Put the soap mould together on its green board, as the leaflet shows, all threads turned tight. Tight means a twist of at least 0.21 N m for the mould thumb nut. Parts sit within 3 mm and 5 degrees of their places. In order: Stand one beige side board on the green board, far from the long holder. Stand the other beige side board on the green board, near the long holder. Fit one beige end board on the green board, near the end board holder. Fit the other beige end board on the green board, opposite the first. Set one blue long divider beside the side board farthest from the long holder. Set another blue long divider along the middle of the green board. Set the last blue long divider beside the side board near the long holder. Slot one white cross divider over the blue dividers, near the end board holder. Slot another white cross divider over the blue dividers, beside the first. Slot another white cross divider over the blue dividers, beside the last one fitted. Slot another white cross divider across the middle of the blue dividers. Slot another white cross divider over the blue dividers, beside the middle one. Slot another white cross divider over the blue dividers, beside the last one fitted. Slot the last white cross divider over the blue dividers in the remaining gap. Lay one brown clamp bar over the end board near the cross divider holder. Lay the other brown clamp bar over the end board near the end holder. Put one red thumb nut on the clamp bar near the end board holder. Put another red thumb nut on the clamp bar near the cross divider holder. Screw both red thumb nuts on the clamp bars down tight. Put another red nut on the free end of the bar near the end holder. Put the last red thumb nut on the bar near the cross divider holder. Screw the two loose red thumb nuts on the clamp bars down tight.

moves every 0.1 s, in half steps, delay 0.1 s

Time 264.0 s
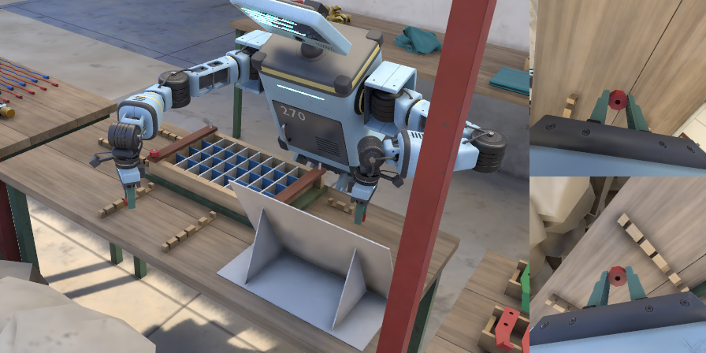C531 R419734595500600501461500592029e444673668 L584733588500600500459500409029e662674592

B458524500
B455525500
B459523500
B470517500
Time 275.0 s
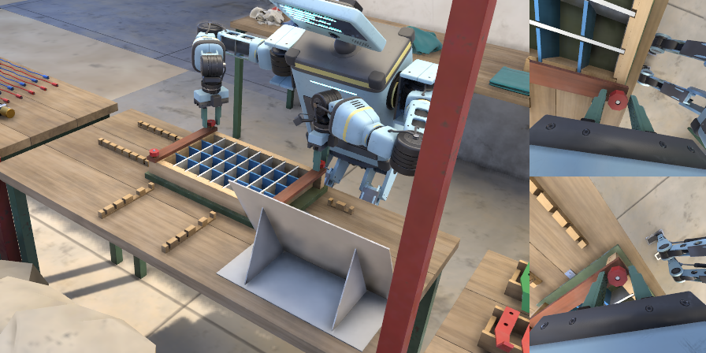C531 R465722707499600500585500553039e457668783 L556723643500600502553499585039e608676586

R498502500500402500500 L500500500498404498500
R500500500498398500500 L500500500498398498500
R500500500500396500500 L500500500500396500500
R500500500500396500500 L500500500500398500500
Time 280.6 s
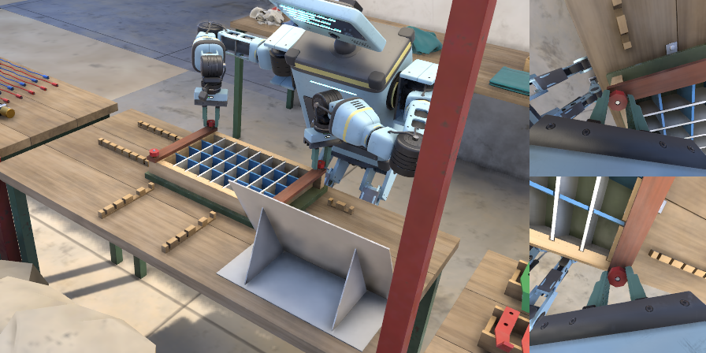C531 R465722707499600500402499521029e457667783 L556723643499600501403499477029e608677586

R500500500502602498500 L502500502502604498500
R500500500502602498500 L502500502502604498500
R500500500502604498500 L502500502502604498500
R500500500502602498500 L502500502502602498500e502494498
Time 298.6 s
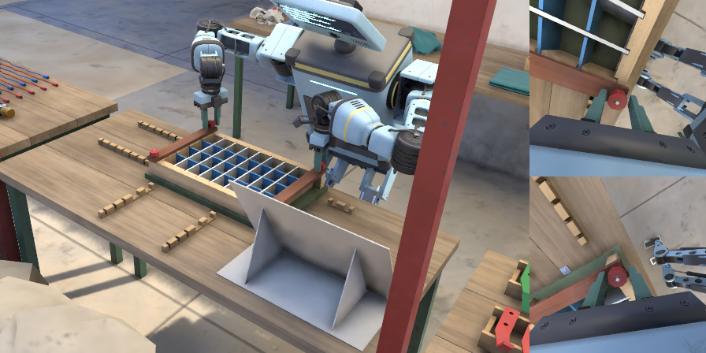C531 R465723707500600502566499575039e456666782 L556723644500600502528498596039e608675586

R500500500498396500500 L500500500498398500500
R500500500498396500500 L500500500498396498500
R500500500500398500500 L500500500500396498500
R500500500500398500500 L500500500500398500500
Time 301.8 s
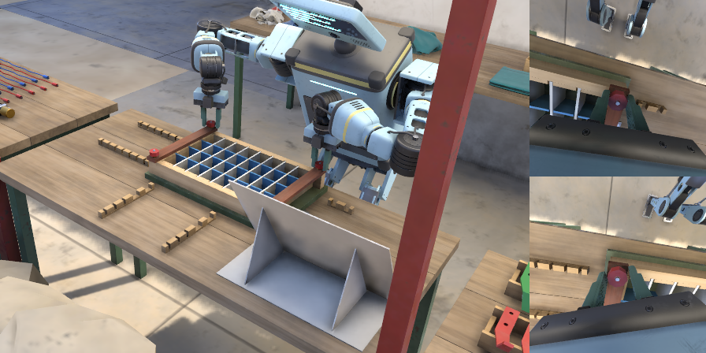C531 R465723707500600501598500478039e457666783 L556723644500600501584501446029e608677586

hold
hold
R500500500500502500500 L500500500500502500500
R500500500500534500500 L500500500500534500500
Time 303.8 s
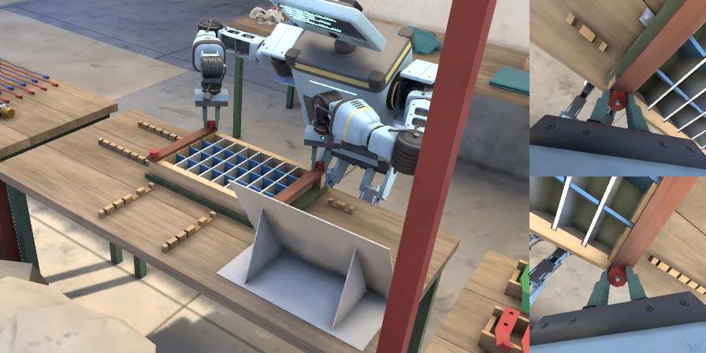C531 R465723707499600500400499494029e457665783 L556723643499600501403499525029e608675586

R500500500502602498500 L502500502502600500500e502496500
R500500500502602498500 L502500502502600498500
R500500500500598498500 L502500502502598498500
R500500500500566498500 L502500502502566498500
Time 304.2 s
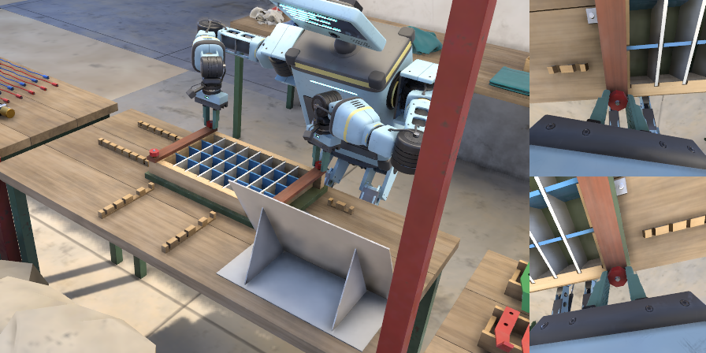C531 R465723707499600500430499572029e457665783 L555723643499600501454499589029e608675586

R500500500500526498500 L502500502502526498500
hold
hold
R500500500500520498500 L502500500502522498500
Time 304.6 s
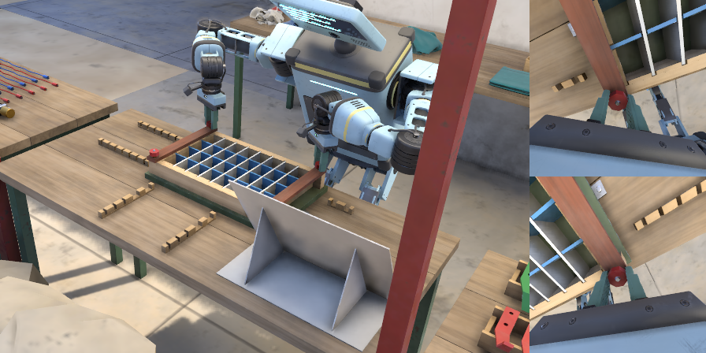C531 R465723707499600500439499579029e457665783 L555724643499600501465499594029e608675586

R500500500500542498500 L502500500502544498500
R500500500500546498500 L502500500502548498500
R500500500500542498500 L502500500502544498500
R500500500500536498500 L502500500502536498500e502494498
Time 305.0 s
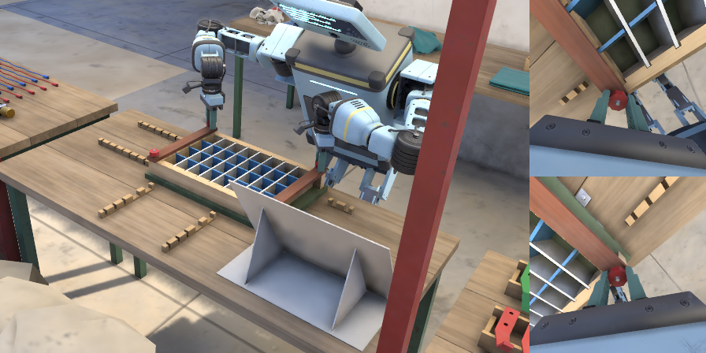C531 R465723707499600500463499593029e457665783 L555724643499600501494499600029e608675586

R500500500500528498500 L502500500502530498500
R500500500500516500500 L502500500502518498500
hold
hold
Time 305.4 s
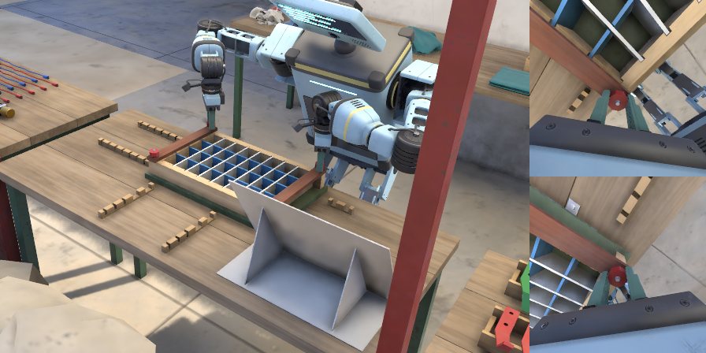C531 R465723707499600500479499598029e457665783 L555724643499600501511499599029e608675586

R500500500500510500500 L502500500502508498500
R500500500502518500500 L502500500502516498500
R500500500502518500500 L502500500502518498500
R500500500500514500500 L502500500502514498500
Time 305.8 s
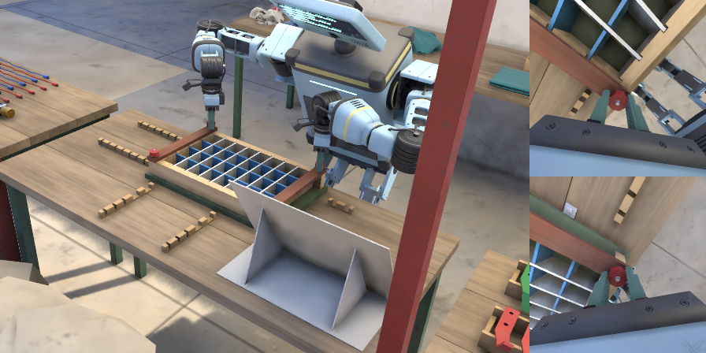C531 R465723707499600500486499599029e457665783 L555724643499600501518499598029e608675586

R500500500500510500500
hold
L502500500502504500500
hold
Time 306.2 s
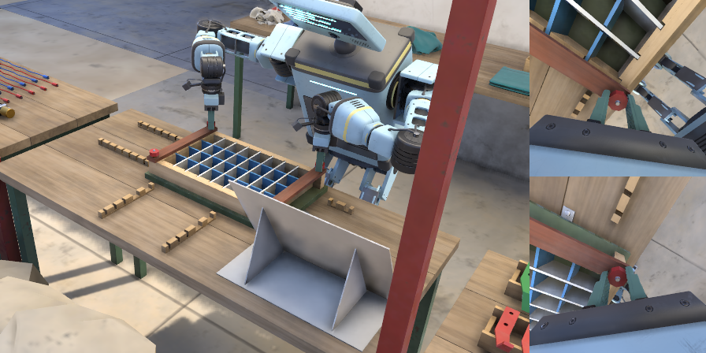C531 R465723707499600500491499600029e457665783 L555724643499600501522499598029e608675586

hold
L500500500500500500500
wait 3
R500500500500502500519 L500500500500500500519
hold
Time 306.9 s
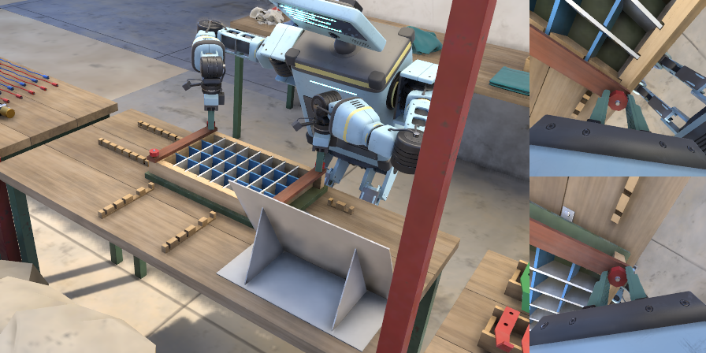C531 R465723707499600500491499600029e457665783 L555724643499600501522499597030e608675586

hold
hold
L500498500
R500484498 L504484496
R500462496 L512468492
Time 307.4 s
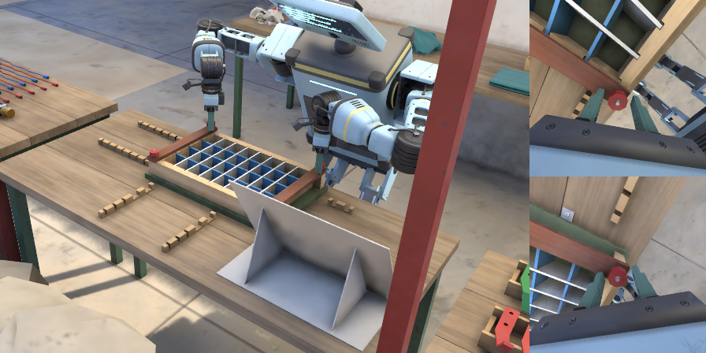C531 R465723707499600500492499600048e457665783 L555723643499600501522499597048e608675586

R500442490500498500500 L524462483504488498500
R498428484 L535464475508472496500
R497428474496502492500 L553468461512460494500
R499436468490508480500 L567468446514452496500
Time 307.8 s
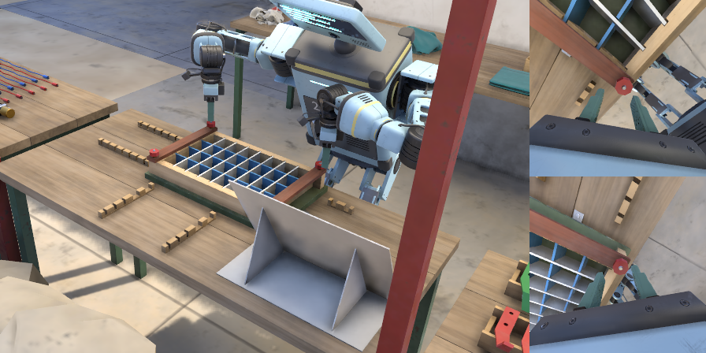C531 R464709704500600500491500600048e454668779 L562715639501600505508495599048e621671583

R503440462485514470500 L575466436514450496500
R505442456481518464500 L577464434514450498500e642486511
R501450456481518464500 L571466434516448500500e637486525
R501460462483516470500 L563466437516446500500
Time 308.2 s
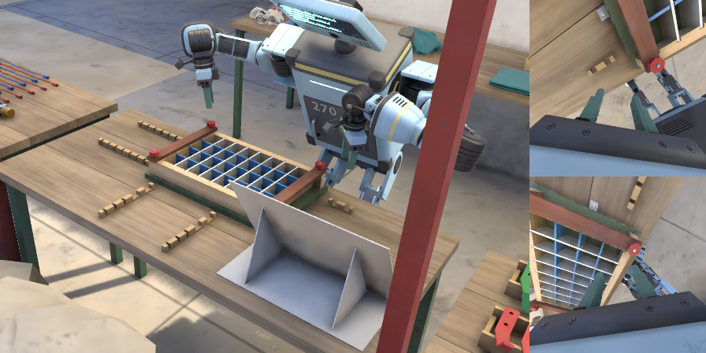C531 R465698696519597488502511599048e452669775 L576708626499599515475485596048e644669584

R499472470487510478500 L555470441516448502500
R499480478490506486500 L551470443514450504500
R500490488494504494500 L547470443514448504500
L547470441512448506500
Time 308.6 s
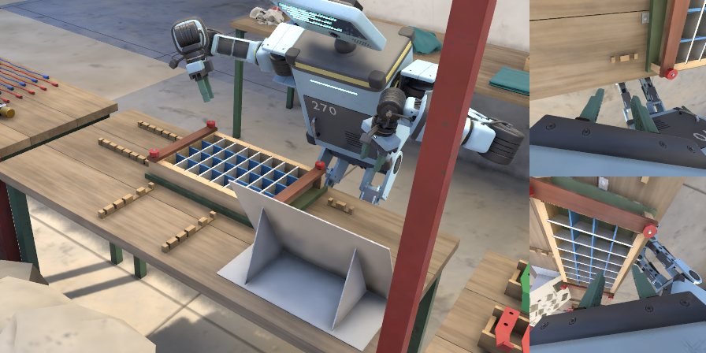C531 R465690689535591476514521597048e452670773 L590700611488596526436472572048e674668595

R500500500 L547470439512450508500
L545472439512452508500
L537476445508458508500
L531478455506466506500
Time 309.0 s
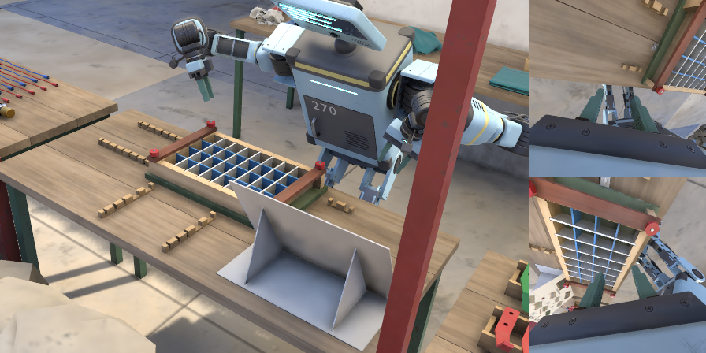C531 R465690689535590475514521597048e452670773 L600695599474592528418464544048e685667603

L523484465506474504500
L515490476504482504500
L508494488500490502500
L504498496
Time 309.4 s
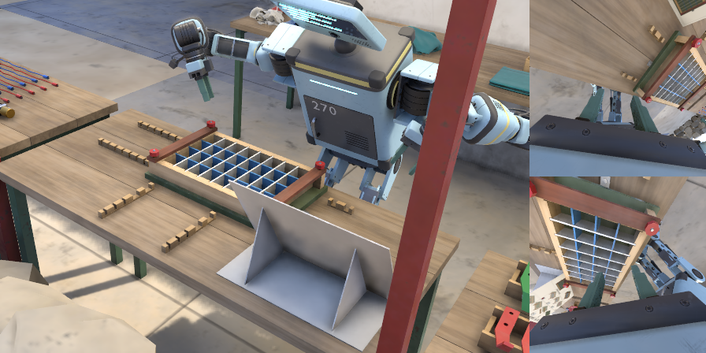C531 R465690689535590475514521597048e452670773 L605691591464590525412458525048e691666608

hold
hold
hold
hold
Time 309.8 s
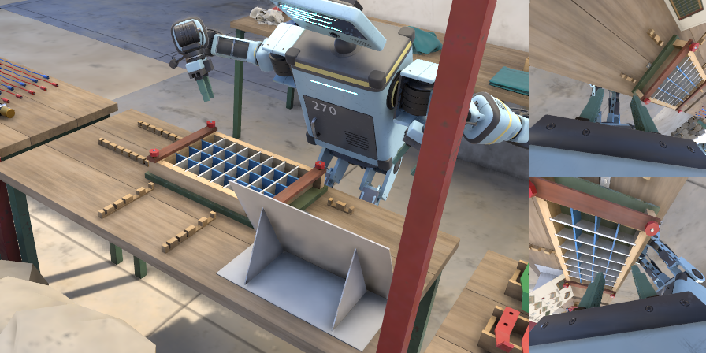C531 R465690689535591475514521597048e451670773 L606691591464590524412459523048e691666609

hold
hold
hold
hold
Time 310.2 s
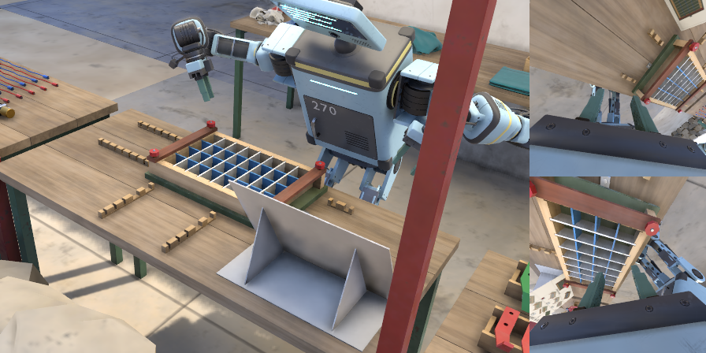C531 R465690689535591475514521597048e451670773 L606691591464590524412459524048e691666609

done
